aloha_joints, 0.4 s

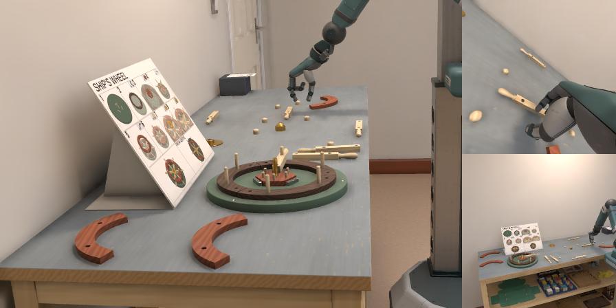R joints 105 32 111 0 0, -68 -555 58, 0 0 -100, -25 -97 0, 18, tips 15 24 124, 15 69 125, 6 44 75. Torso joints 597. Base. Camera 1989 -351 417, -94 -21 -25, -20 98 -7
[1.824, 0.564, 1.933, 0.001, 0.000, 0.19, 0.015, 0.024, 0.124, 0.015, 0.069, 0.125, 0.006, 0.044, 0.075, 0.597, 0.000, 0.000, 0.000]

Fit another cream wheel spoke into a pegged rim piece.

[1.824, 0.656, 1.761, 0.075, -0.001, 0.18, 0.015, 0.024, 0.124, 0.016, 0.069, 0.125, 0.006, 0.044, 0.074, 0.597, 0.000, 0.000, 0.000]
